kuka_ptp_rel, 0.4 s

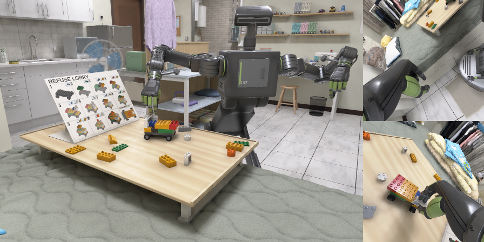R joints 76 137 -82 132 85 -46 18, 217 -514 226, 0 0 -100, 95 -31 0, 14, tips 15 32 124, 24 61 125, 6 61 125, -10 41 66, -22 39 59. L joints 123 118 -95 134 115 -86 -28, 234 358 275, -1 0 -100, -64 77 0, 6, tips 15 -32 125, 16 -62 125, 6 -43 75, -10 -40 66, -22 -39 60. Torso joints 305. Base. Camera 1380 -559 529, -95 14 -29, 14 99 0

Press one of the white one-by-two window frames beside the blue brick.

R: PTP_REL {A1 0.82, A2 -0.53, A3 -2.67, A4 -0.05, A5 -2.49, A6 1.34, A7 0.80}
R: GRIP(13.6)
L: PTP_REL {A1 0.00, A2 -0.10, A3 -0.01, A4 0.03, A5 -0.02, A6 0.04, A7 0.11}
L: GRIP(6.1)
